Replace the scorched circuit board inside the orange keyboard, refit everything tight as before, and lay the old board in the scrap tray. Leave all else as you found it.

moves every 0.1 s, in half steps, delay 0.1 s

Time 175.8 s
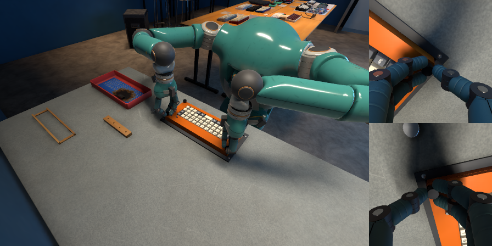C544 R485614388500600500588500548005t500489645i512511646m488511647e455569456 L538615343500600500474500403005t500511645i512489646m488488647e611559331

R499498502499612502500 L498500504502614501500t500491496i500508497
R501498503497612501500 L498500504500614500500t500490496m500508497
R501498503497612501500e499494502 L498500504500612500500
R501498503500614500500t500509496i500493497m500493497 L500500504500612500500e498500499
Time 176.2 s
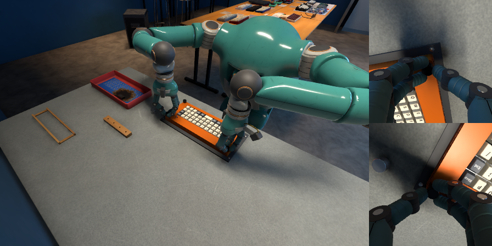C544 R485615389500600500594500467005t500489645i512511646m488511647e455569457 L538615344500600500410500456004t500510645i512489646m488488647e610562331

R502498501500614500500t500508497i500494498e500492500 L500500504499614502500
R502498501497612501500t500509496 L503500504499614502500
R502498501497612501500t500507497i500495498m500494498 L503500504500614500500
R502500501498614499500t500509496i500494498m500493498e500494500 L503500504500614500500
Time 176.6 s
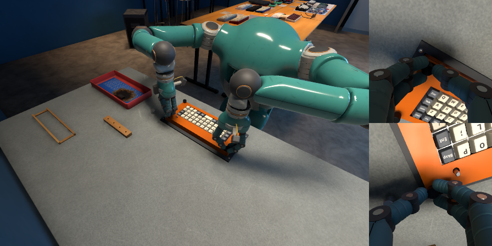C544 R486614389500600500536500407006t500488645i512511646m488511646e455568457 L538615345499600500408500540004t500511645i512490646m488489646e610562331

R502500501500614500500t500508497m500494498 L504500502500612500500e503504499
R503498499500612500500 L504498502500612500500
R501500498499612502500t500509496i500493497m500493497 L504500500500612500500
R503500499499612502500i500494498 L504500500500612500500
